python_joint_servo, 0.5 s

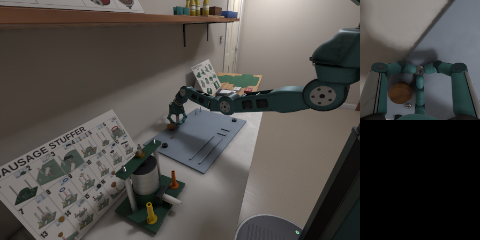R joints 16 63 36 12 -60 161, 711 -160 860, 0 0 -100, -100 -2 0, 18, tips 0 -18 136, 15 9 137, -14 8 137. Torso joints 578. Base. Camera 238 673 1414, 42 -77 -47, -89 -46 -5
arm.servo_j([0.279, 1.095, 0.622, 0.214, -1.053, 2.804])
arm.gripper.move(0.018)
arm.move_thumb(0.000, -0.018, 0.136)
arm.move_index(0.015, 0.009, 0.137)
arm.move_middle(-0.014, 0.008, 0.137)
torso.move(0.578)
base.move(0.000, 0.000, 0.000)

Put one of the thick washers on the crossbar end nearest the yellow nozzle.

arm.servo_j([0.261, 1.078, 0.811, 0.209, -1.223, 2.825])
arm.gripper.move(0.003)
arm.move_thumb(0.000, -0.016, 0.135)
arm.move_index(0.010, 0.006, 0.134)
arm.move_middle(-0.009, 0.005, 0.134)
